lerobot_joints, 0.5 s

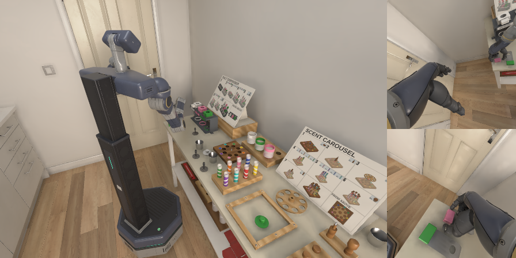R joints -17 39 -21 58 40 -67 -27, 494 138 19, -18 10 -98, 47 88 0, 28, tips 16 17 124, 15 77 125, 6 43 74, -10 41 66, -22 39 60. L joints -95 -67 142 122 77 -111 16, 352 369 325, 0 0 -100, -100 0 0, 96, tips 15 12 123, 21 -106 124, 4 -106 125, -13 -107 122, -28 -104 102. Torso joints 601. Base. Camera -565 -930 803, 68 53 -51, 60 -80 -4
{"right_j1.pos": -17.3, "right_j2.pos": 38.7, "right_j3.pos": -20.9, "right_j4.pos": 58.1, "right_j5.pos": 40.1, "right_j6.pos": -66.5, "right_j7.pos": -27.3, "right_grip.pos": 30, "right_thumb_x.pos": 15.6, "right_thumb_y.pos": 16.6, "right_thumb_z.pos": 124.3, "right_index_x.pos": 15.5, "right_index_y.pos": 76.6, "right_index_z.pos": 125.2, "right_middle_x.pos": 6.4, "right_middle_y.pos": 43.5, "right_middle_z.pos": 74.4, "right_ring_x.pos": -10.2, "right_ring_y.pos": 40.6, "right_ring_z.pos": 65.9, "right_little_x.pos": -21.6, "right_little_y.pos": 38.6, "right_little_z.pos": 60.0, "left_j1.pos": -95.4, "left_j2.pos": -66.5, "left_j3.pos": 141.8, "left_j4.pos": 121.6, "left_j5.pos": 76.6, "left_j6.pos": -110.7, "left_j7.pos": 16.3, "left_grip.pos": 100, "left_thumb_x.pos": 15.0, "left_thumb_y.pos": 12.0, "left_thumb_z.pos": 123.1, "left_index_x.pos": 21.1, "left_index_y.pos": -105.7, "left_index_z.pos": 124.2, "left_middle_x.pos": 4.0, "left_middle_y.pos": -106.2, "left_middle_z.pos": 125.3, "left_ring_x.pos": -12.6, "left_ring_y.pos": -106.9, "left_ring_z.pos": 121.5, "left_little_x.pos": -28.2, "left_little_y.pos": -104.4, "left_little_z.pos": 102.2, "t1.pos": 600.8, "forward.pos": 0.0, "left.pos": 0.0, "turn_left.pos": 0.0}

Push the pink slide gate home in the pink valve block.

{"right_j1.pos": -17.3, "right_j2.pos": 38.7, "right_j3.pos": -20.9, "right_j4.pos": 57.6, "right_j5.pos": 40.1, "right_j6.pos": -66.2, "right_j7.pos": -27.6, "right_grip.pos": 22, "right_thumb_x.pos": 14.6, "right_thumb_y.pos": 21.6, "right_thumb_z.pos": 124.3, "right_index_x.pos": 14.5, "right_index_y.pos": 72.6, "right_index_z.pos": 125.2, "right_middle_x.pos": 6.4, "right_middle_y.pos": 44.0, "right_middle_z.pos": 74.3, "right_ring_x.pos": -10.3, "right_ring_y.pos": 40.6, "right_ring_z.pos": 65.5, "right_little_x.pos": -21.4, "right_little_y.pos": 38.6, "right_little_z.pos": 60.1, "left_j1.pos": -95.4, "left_j2.pos": -66.5, "left_j3.pos": 141.8, "left_j4.pos": 121.6, "left_j5.pos": 76.6, "left_j6.pos": -110.7, "left_j7.pos": 16.3, "left_grip.pos": 100, "left_thumb_x.pos": 15.0, "left_thumb_y.pos": 12.0, "left_thumb_z.pos": 123.1, "left_index_x.pos": 21.1, "left_index_y.pos": -105.7, "left_index_z.pos": 124.2, "left_middle_x.pos": 4.0, "left_middle_y.pos": -106.2, "left_middle_z.pos": 125.3, "left_ring_x.pos": -12.6, "left_ring_y.pos": -106.9, "left_ring_z.pos": 121.5, "left_little_x.pos": -28.2, "left_little_y.pos": -104.4, "left_little_z.pos": 102.2, "t1.pos": 600.8, "forward.pos": 0.0, "left.pos": -0.1, "turn_left.pos": 0.0}
